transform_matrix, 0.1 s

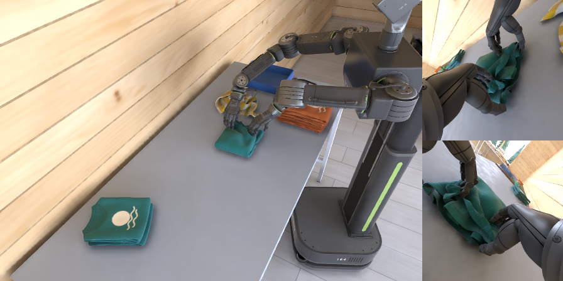R 570 -137 29, 5 15 -99, 32 93 16, 55, tips 13 6 105, 17 73 106, 3 73 105, -10 73 102, -23 76 92. L 457 -82 32, 11 4 -99, -94 -31 -12, 55, tips 13 -6 104, 18 -73 106, 3 -73 105, -11 -74 102, -23 -74 92. Base. Camera 563 1000 981, 8 -73 -68, -100 -6 -5
right matrix: -0.946 0.321 0.050 0.570 0.325 0.934 0.151 -0.137 0.002 0.159 -0.987 0.029; gripper: 0.055; thumb: 0.013 0.006 0.105; index: 0.017 0.073 0.106; middle: 0.003 0.073 0.105; ring: -0.010 0.073 0.102; little: -0.023 0.076 0.092
left matrix: 0.315 -0.943 0.112 0.457 -0.949 -0.312 0.039 -0.082 -0.002 -0.119 -0.993 0.032; gripper: 0.055; thumb: 0.013 -0.006 0.104; index: 0.018 -0.073 0.106; middle: 0.003 -0.073 0.105; ring: -0.011 -0.074 0.102; little: -0.023 -0.074 0.092
base: 0.000 0.000 0.000

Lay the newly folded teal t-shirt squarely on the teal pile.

right matrix: -0.946 0.321 0.051 0.571 0.325 0.934 0.151 -0.137 0.001 0.159 -0.987 0.020; thumb: 0.013 0.005 0.105; ring: -0.010 0.074 0.102
left matrix: 0.314 -0.943 0.113 0.456 -0.949 -0.311 0.038 -0.082 -0.001 -0.119 -0.993 0.021; thumb: 0.013 -0.005 0.104; ring: -0.011 -0.073 0.102; little: -0.023 -0.076 0.092
